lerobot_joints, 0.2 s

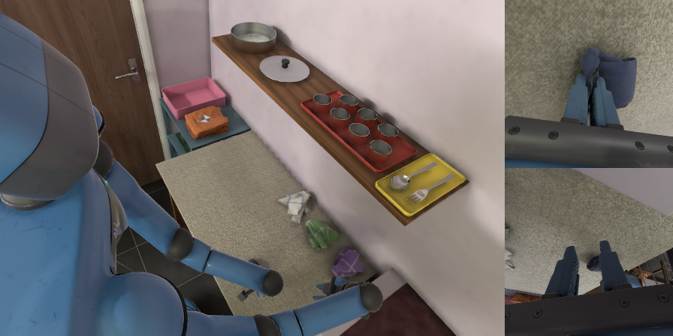R joints 13 30 66 26 -109 -133, 573 -233 136, -13 45 -88, -82 -54 -16, 29. L joints -46 25 55 -19 -96 39, 434 -49 23, 6 42 -91, 12 90 42, 11. Torso joints 765. Base. Camera 136 -359 1147, 39 54 -75, 85 -52 7
{"right_j1.pos": 12.7, "right_j2.pos": 30.2, "right_j3.pos": 66.2, "right_j4.pos": 25.9, "right_j5.pos": -108.7, "right_j6.pos": -132.5, "right_grip.pos": 31, "left_j1.pos": -46.4, "left_j2.pos": 25.0, "left_j3.pos": 55.1, "left_j4.pos": -19.4, "left_j5.pos": -95.9, "left_j6.pos": 39.5, "left_grip.pos": 11, "t1.pos": 765.4, "forward.pos": 0.0, "left.pos": 0.0, "turn_left.pos": 0.0}

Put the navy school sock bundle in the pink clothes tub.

{"right_j1.pos": 12.7, "right_j2.pos": 30.2, "right_j3.pos": 66.3, "right_j4.pos": 25.9, "right_j5.pos": -108.7, "right_j6.pos": -132.5, "right_grip.pos": 31, "left_j1.pos": -45.9, "left_j2.pos": 23.6, "left_j3.pos": 59.6, "left_j4.pos": -19.1, "left_j5.pos": -98.5, "left_j6.pos": 38.6, "left_grip.pos": 6, "t1.pos": 765.3, "forward.pos": 0.1, "left.pos": 0.0, "turn_left.pos": 0.0}
